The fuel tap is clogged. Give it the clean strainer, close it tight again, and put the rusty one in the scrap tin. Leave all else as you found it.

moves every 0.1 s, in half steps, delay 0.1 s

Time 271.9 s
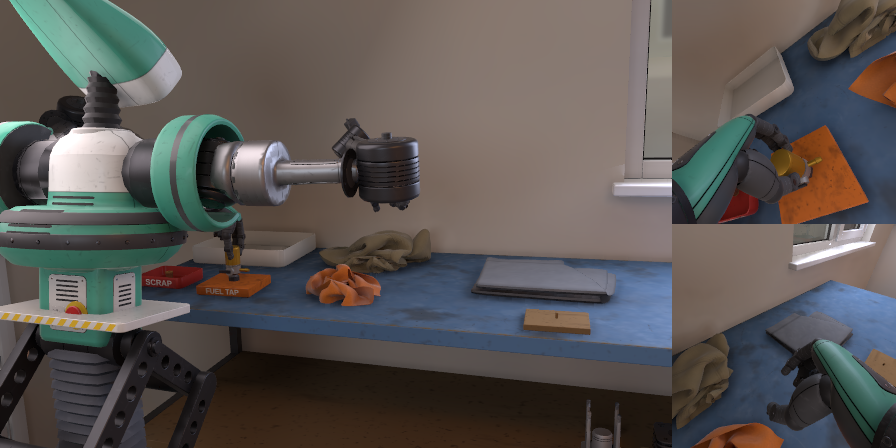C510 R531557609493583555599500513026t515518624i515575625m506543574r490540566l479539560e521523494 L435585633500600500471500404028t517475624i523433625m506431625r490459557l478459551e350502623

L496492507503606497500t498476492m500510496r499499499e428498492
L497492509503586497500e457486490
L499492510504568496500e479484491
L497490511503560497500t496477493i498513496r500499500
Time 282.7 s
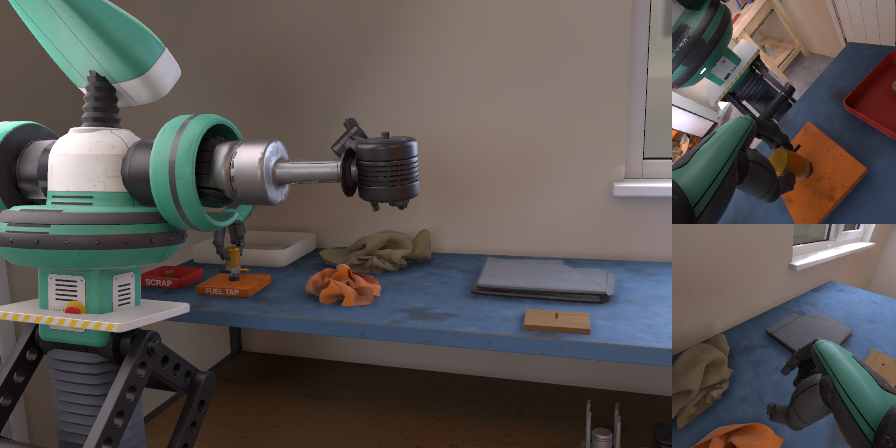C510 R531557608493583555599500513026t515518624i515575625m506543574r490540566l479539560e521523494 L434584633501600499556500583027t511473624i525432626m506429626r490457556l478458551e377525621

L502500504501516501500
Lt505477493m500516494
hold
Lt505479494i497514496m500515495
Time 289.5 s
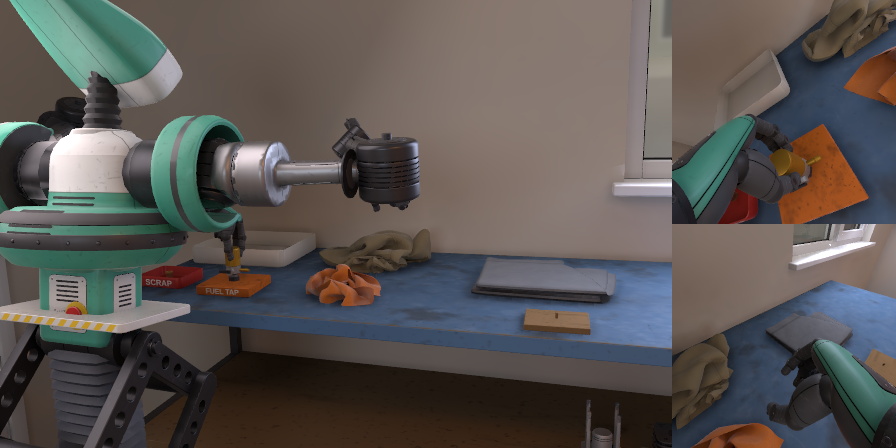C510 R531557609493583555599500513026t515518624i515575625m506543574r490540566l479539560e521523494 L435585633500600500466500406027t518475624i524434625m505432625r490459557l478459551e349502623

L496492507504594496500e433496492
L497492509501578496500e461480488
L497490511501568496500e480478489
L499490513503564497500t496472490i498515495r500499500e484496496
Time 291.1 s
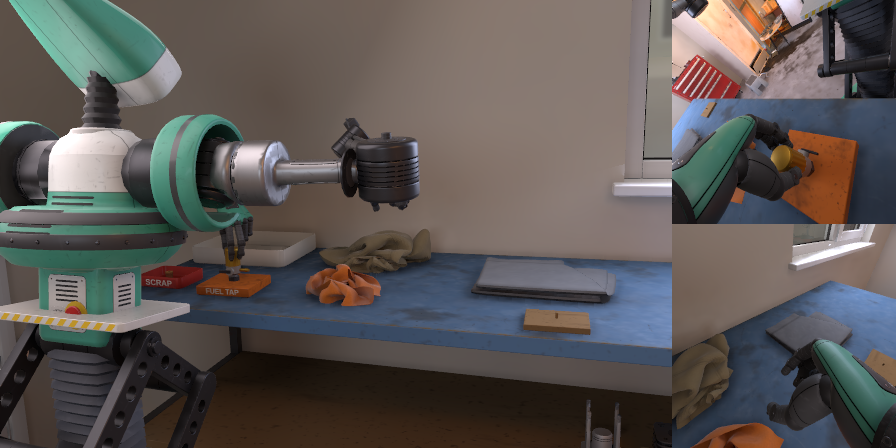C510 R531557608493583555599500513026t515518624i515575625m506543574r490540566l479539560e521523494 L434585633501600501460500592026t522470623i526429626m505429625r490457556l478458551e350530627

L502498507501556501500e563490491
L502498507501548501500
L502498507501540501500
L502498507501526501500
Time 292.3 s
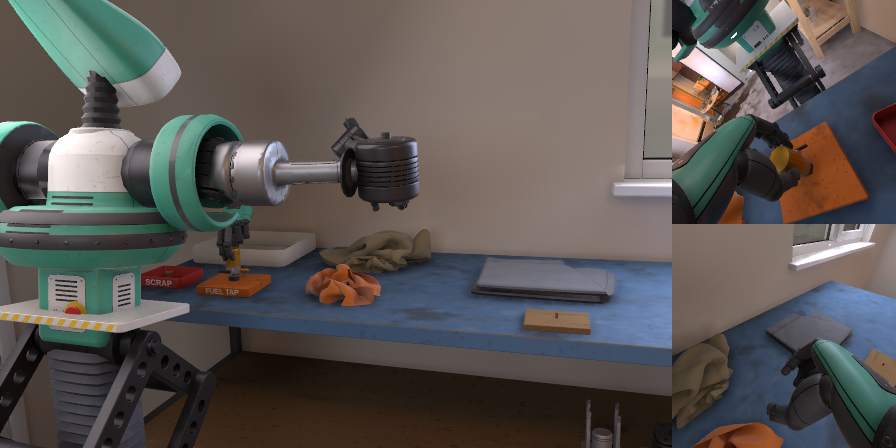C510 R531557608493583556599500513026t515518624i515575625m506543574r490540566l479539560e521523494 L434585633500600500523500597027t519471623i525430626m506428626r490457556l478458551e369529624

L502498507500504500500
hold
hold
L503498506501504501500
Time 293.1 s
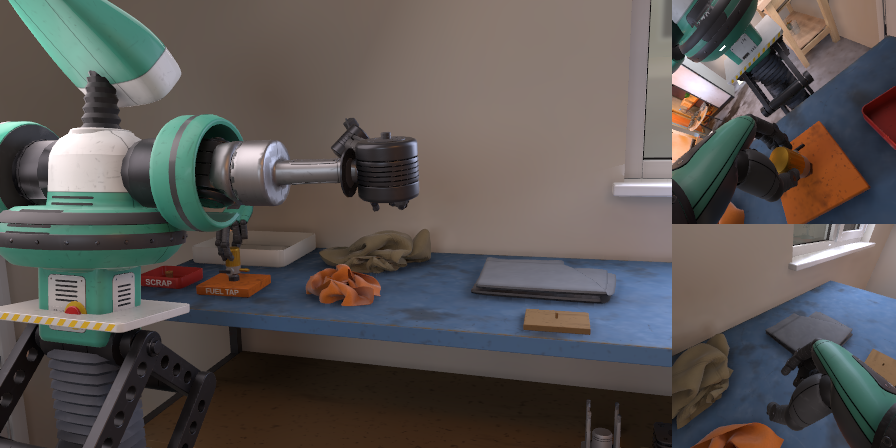C510 R531557608493583555599500513026t515518624i515575625m506543574r490540566l479539560e521523494 L434585633500600500536500593027t519471623i524430626m505429626r490457556l478458551e372528623

L502498504500502500500
hold
hold
L502500504501506499500
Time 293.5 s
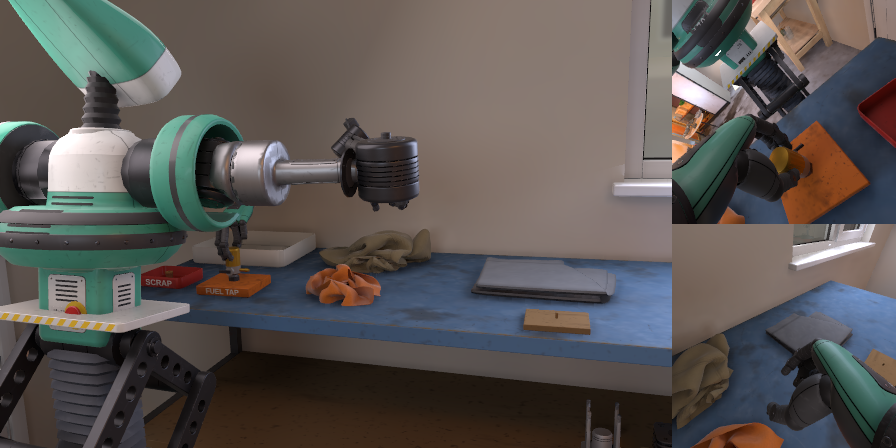C510 R531557608493583555599500513026t515518624i515575625m506543574r490540566l479539560e521523494 L434585633500600500540500592027t519471623i524430626m505429626r490457556l478458551e373528622

L502500504501512499500
L502500504501516501500
L502500504501514501500
L502500504501508501500
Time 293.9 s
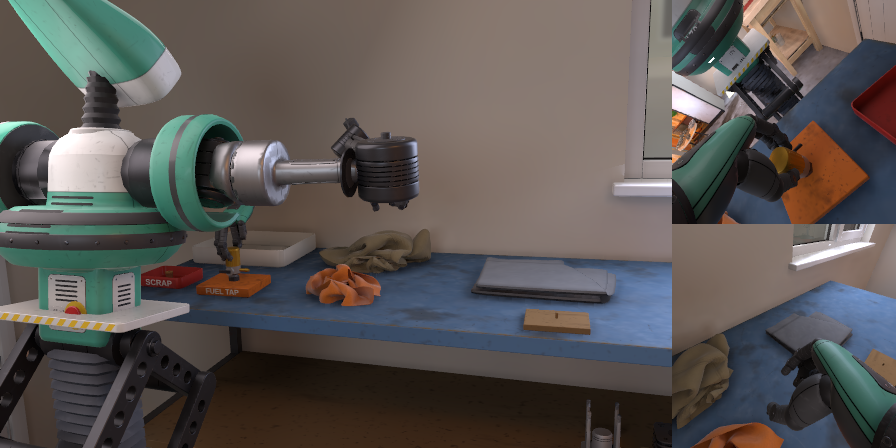C510 R531557608493583555599500513026t515518624i515575625m506543574r490540566l479539560e521523494 L434585633500600500548500588027t519471623i524430626m505429626r490457556l478458551e374528622

hold
L502500504500500500500
hold
hold
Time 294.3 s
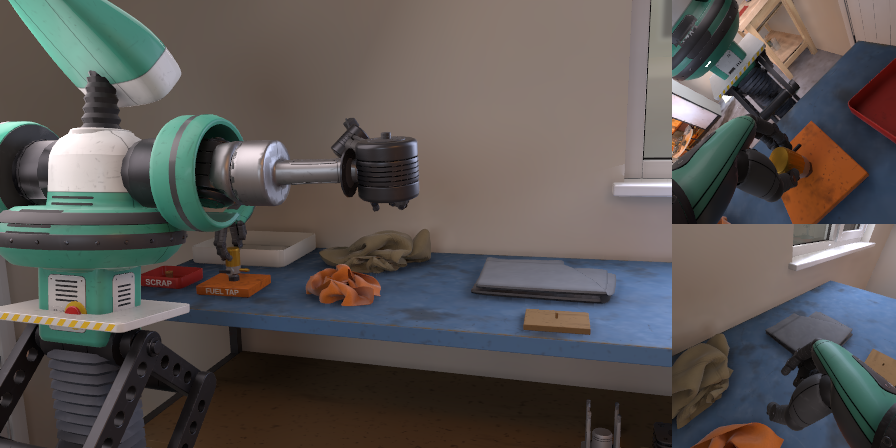C510 R531557608493583555599500513026t515518624i515575625m506543574r490540566l479539560e521523494 L434585633500600500551500586027t518471623i524430626m505429626r490457556l478458551e375528621

L502500504500504500500
L502500504501512499500
L502500504503516500500
L502500504501514501500
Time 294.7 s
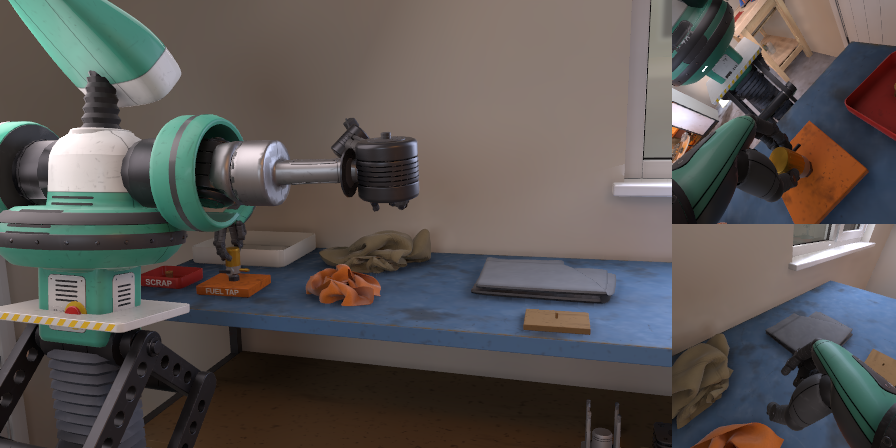C510 R531557608493583555599500513026t515518624i515575625m506543574r490540566l479539560e521523494 L434585633501600500556500583027t518471623i524430626m505429626r490457556l478458551e376528621

L502500504500508500500
hold
hold
L501500501501498501500t499482494i499513497m501514495
L504500498501496501500t499494498i500504499m500505498
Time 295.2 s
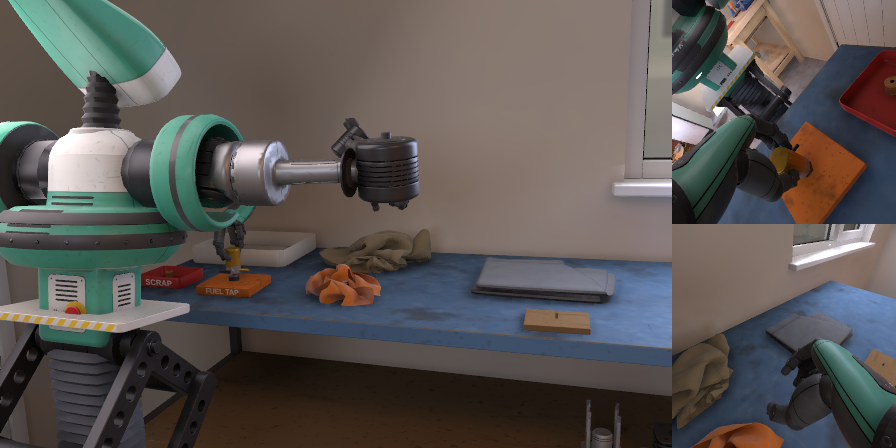C510 R531557608493583555599500513026t515518624i515575625m506543574r490540566l479539560e521523494 L435585633501600499561500579027t518471623i524430626m505429626r490457556l478458551e377527621

L504500498501492501500t500501500i500499500m500499500
L503500500500486500500i499498500m500499500
L501500501500470500500t500501500i499499500m500498500e486498506
L501498501499450499500t500502500i499498500m500498500
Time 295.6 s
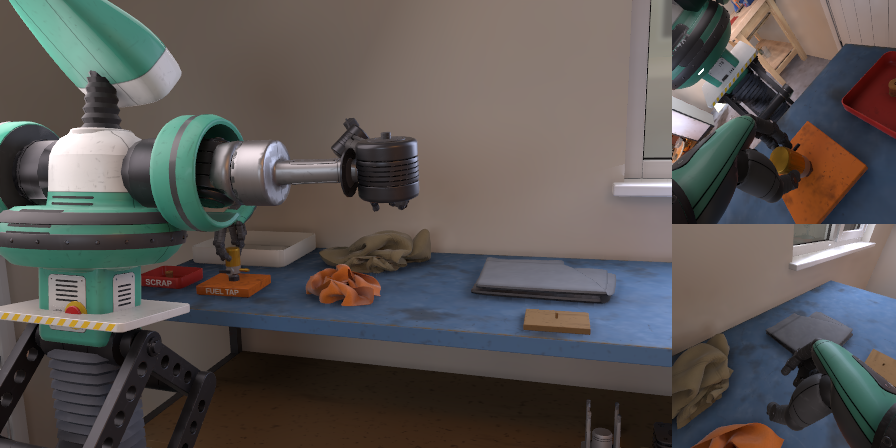C510 R531557609493583555599500513026t515518624i515575625m506543574r490540566l479539560e521523494 L435585633500600500557500582031t519473624i525428626m505427626r490457556l478458551e377527621

L500498503497422500500t499507500i499496500m500495500r500501501l500501501
L499498501497400500500t498508501i499496500m501495500r500502504l500500503e417508526
L497496503497390500500i499497499m501498499r500501503l500501504
L497494503497388500500t498503500i500500499m501502499r500501507l501502506e387498520
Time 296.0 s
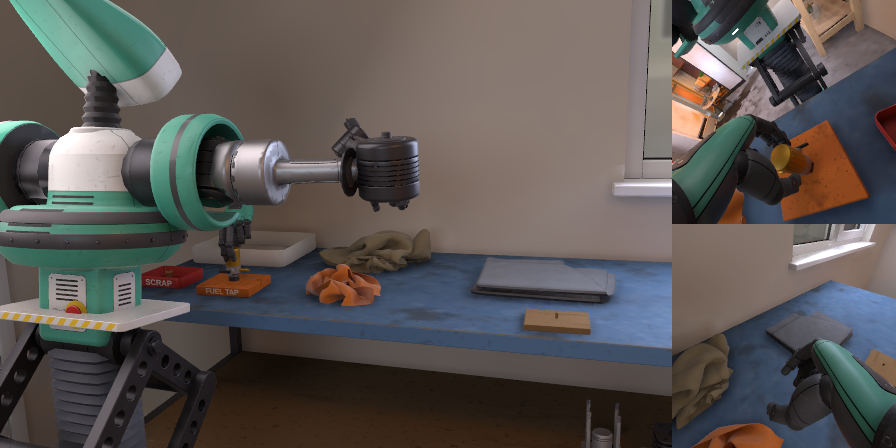C510 R531557609493583555599500513026t515518624i515575625m506543574r490540566l479539560e521523494 L435585633500600501509499600041t518478624i523423626m505422626r490459558l478459552e366529624

L496496502497388500500m501503500
L497496500496388499500i501502500l500500502e390488503
L497496500497390497500t499501500r500500502l500500501
L499496499497392497500r500500502l500500501e413464490
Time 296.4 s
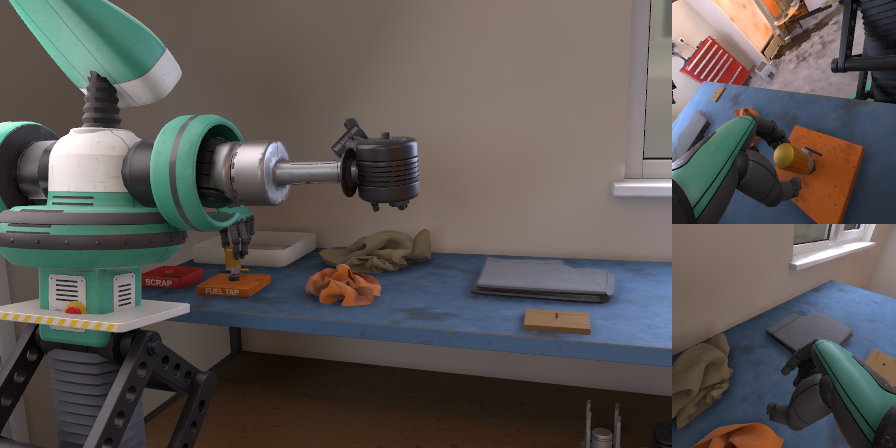C510 R531557609493583555599500513026t515518624i515575625m506543574r490540566l479539560e521523494 L435585633499600501434499576043t516481624i524423625m506424625r490460564l478460558e343527627

L500496497497404497500e442446489
L501496496499416499500
L501498496499426499500l501501501
L500498494497436497500
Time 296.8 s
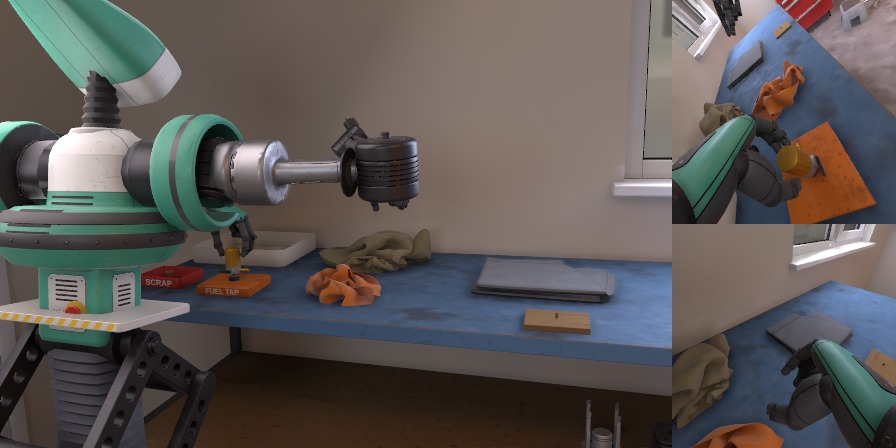C510 R531557609493583555599500513026t515518624i515575625m506543574r490540566l479539560e521523494 L435585633500600500402500522043t515482624i524424625m507424625r490460566l478460559e330517625

L500498494497450497500e504456493
L500498497499472499500
hold
hold
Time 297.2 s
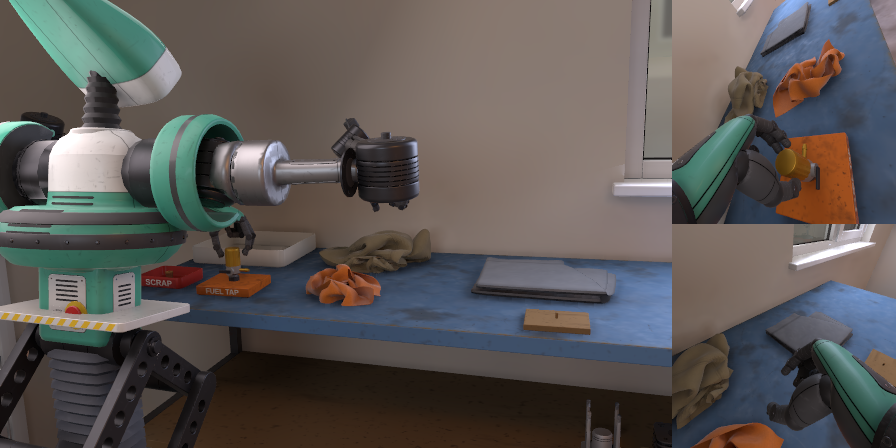C510 R531557609493583555599500513026t515518624i515575625m506543574r490540566l479539560e521523494 L435585633501600500402501479043t515482624i524424625m507424625r490460566l479461560e330509623

Lm500501500
L500500500t500496500i500505500m500505500
Lm500505500
Lt500496500m500505500
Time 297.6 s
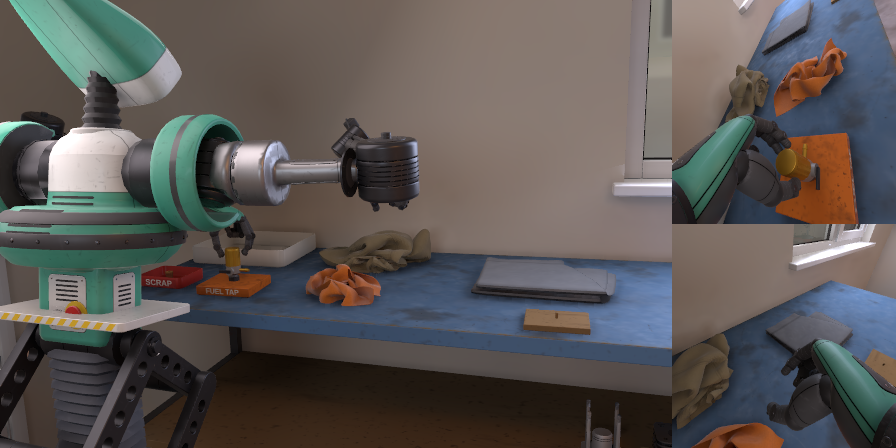C510 R531557609493583555599500513026t515518624i515575625m506543574r490540566l479539560e521523494 L435585633501600500402501478039t515480624i524426625m507427625r490460566l479461560e330509623

Lt500501500i500504500m500505500
Li500504500m500505500
Li500504500m500505500
Li500504500m500505500
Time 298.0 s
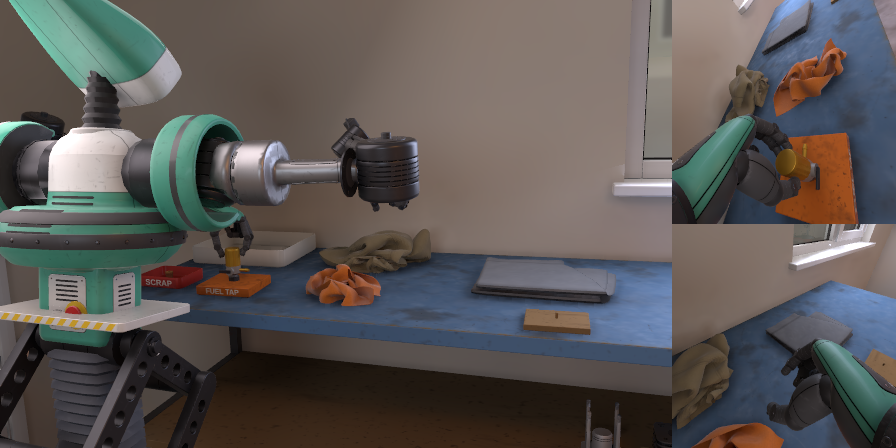C510 R531557609493583555599500513026t515518624i515575625m506543574r490540566l479539560e521523494 L435585633501600500402501478034t515480624i524431625m507432625r490460566l479461560e330509623

Li500502500m500505500
Lt500498500i499500500m500501499
Lt501486498i499506499m499506497r500500498l500499498
Lt502474494i498512497m499511495r500500497l500500497
Lt502474493i498513496m499512495l501500497
L500500500500502500500t503473492i498515495m500514494r500500497l501500497
L500498500500510500500t503473492i498516495m500515494r500500497
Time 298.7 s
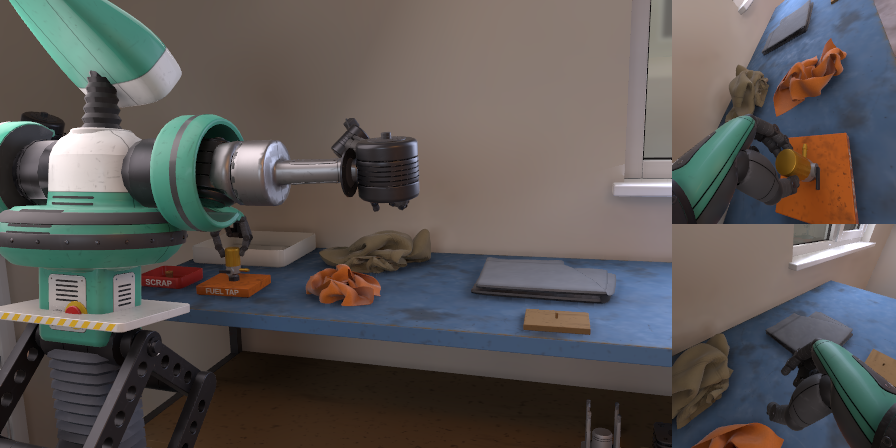C510 R531557609493583555599500513026t515518624i515575625m506543574r490540566l479539560e521523494 L435585633501600500402501478028t515478624i524433625m506437625r490460564l479461558e330509623

L499498501501520501500t503472491l500500498
L499500501501530501500t503471491r500500497l500500498
L499500501501538501500t502469490i497517495m499515494l500500498
L499500501500540500500r500499497l500499498
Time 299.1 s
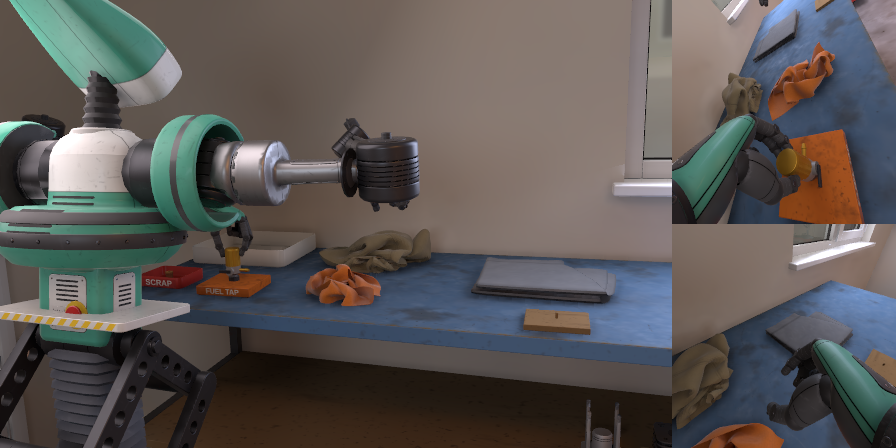C510 R531557609493583555599500513026t515518624i515575625m506543574r490540566l479539560e521523494 L435585633500600500401500488027t516477624i524434625m507437625r490460561l479461555e330511624

L497500500501534499500l500499498
L497500500501526499500t498470490i498518494r500499498
L497500500500518500500
Lt496471490i498519493r500499499l500499499
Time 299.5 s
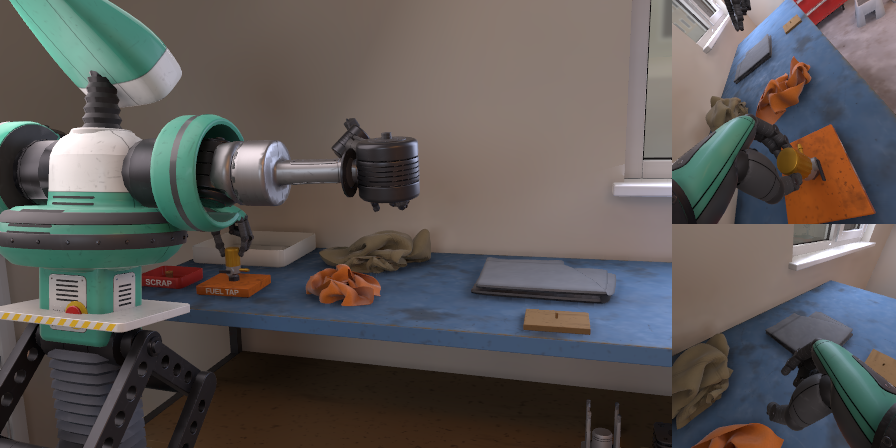C510 R531557609493583555599500513026t515518624i515575625m506543574r490540566l479539560e521523494 L435585633501600500401501516026t519476624i523432626m506438625r490459558l479460552e330517625

hold
hold
L497500500501512501500t495471490i498519494r499499499
L499500499501524501500
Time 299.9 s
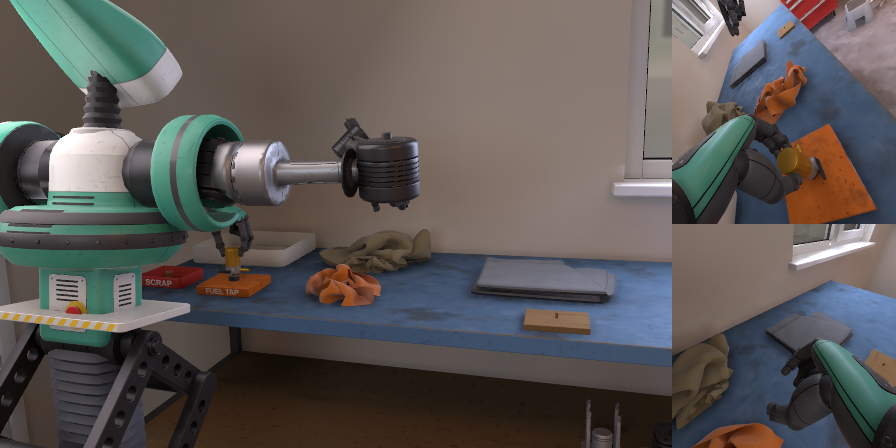C510 R531557609493583555599500513026t515518624i515575625m506543574r490540566l479539560e521523494 L435585633501600500402501519026t519476624i523432626m506438625r490458557l478459551e330518625

L499502499501532501500t494471490e516514504
L497502500500530500500
L497500500500520500500
Lt493471490m500513494r500499499
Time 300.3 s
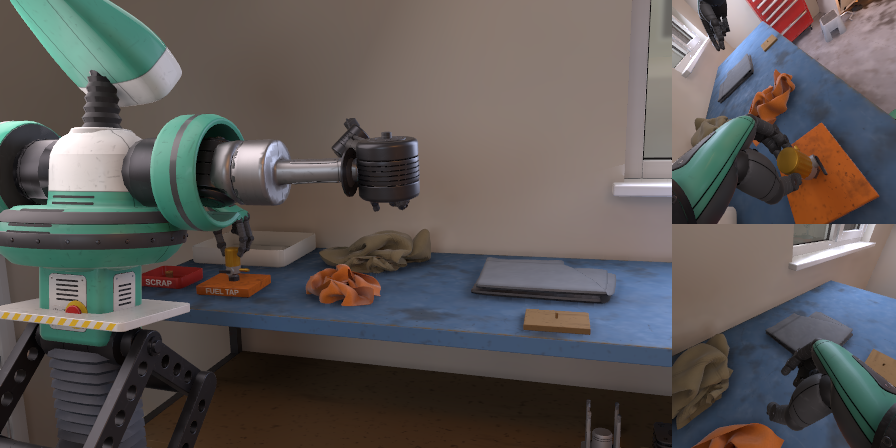C510 R531557609493583555599500513026t515518624i515575625m506543574r490540566l479539560e521523494 L435585633501600500407501537026t519476624i524432626m506438625r490458556l478459551e333521626

hold
hold
L496502499501512501500
L496502499501524501500
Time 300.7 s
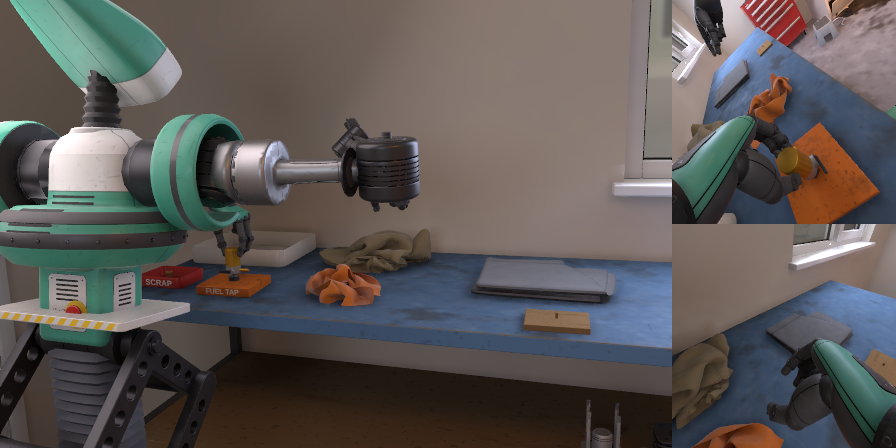C510 R531557609493583555599500513026t515518624i515575625m506543574r490540566l479539560e521523494 L435585633501600500408501540026t518476624i524432626m506438625r490457556l478459551e333522626

L494502500501528501500
L496502502501526501500t492471490
L494502500500518503500t499475491i498520493
Lt506480493i498521493m499512494
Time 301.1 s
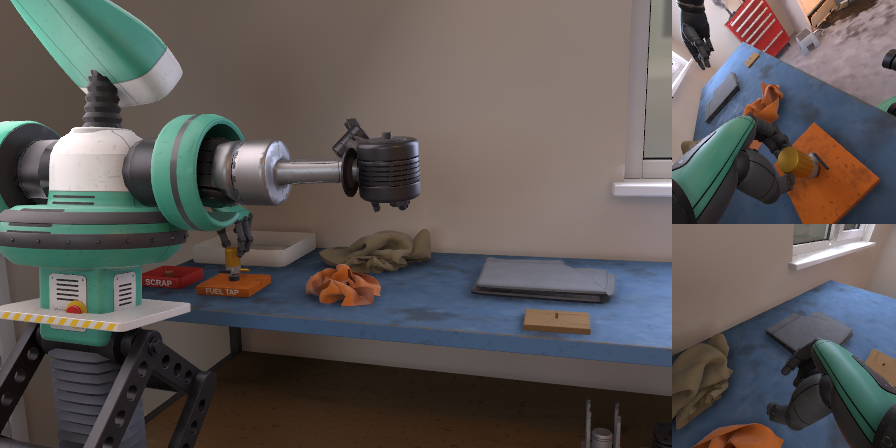C510 R532558609493583555599500513026t515518624i515575625m506543574r490540566l479539560e521523494 L436585633501600500416501555018t507469622i524432626m507440625r490457556l478459551e337524626

Lt513483494i498517495
hold
Lt512484495i497516495
Lt511492498i497511496m499503497r500501502l500501501
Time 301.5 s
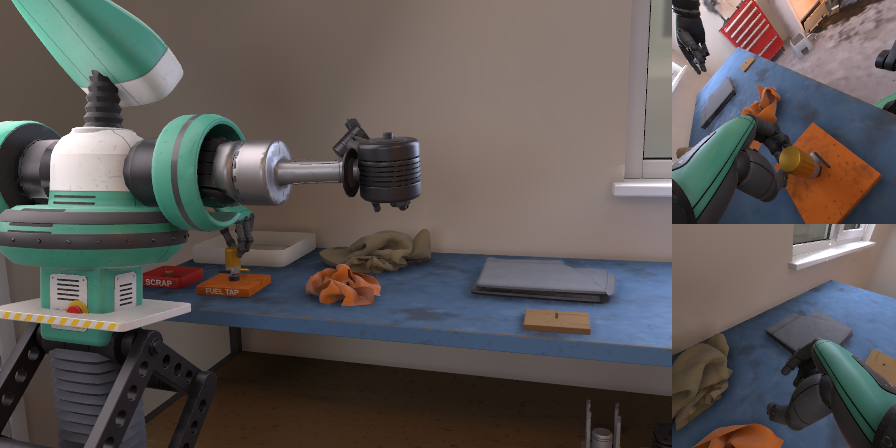C510 R532558609493583555599500513026t515518624i515575625m506543574r490540566l479539560e521523494 L436585633501600500418501557011t505463620i525433626m507442624r490457556l478459551e338524627

Lt508507502i499499499m500490500r500501503l501502506
Lt506518504i500491500m500482502r500502508l501502505
Lt507520504i500491500m500482502r500501505
Lt510518502i499493500l500500502
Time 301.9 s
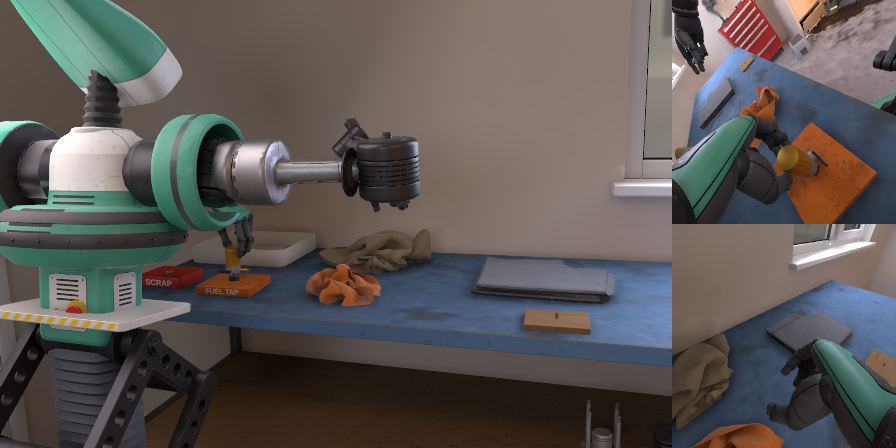C510 R531557609493583555599500513026t515518624i515575625m506543574r490540566l479539560e521523494 L435585633500600500418500558032t510475623i524426625m507429625r490459561l479461556e337524626

Lt505507500i499497500m500496500r500500502l500500502
Lt502501500
L501500499t499498500i500501500r500500502l500500502
Lt499498500r500500502
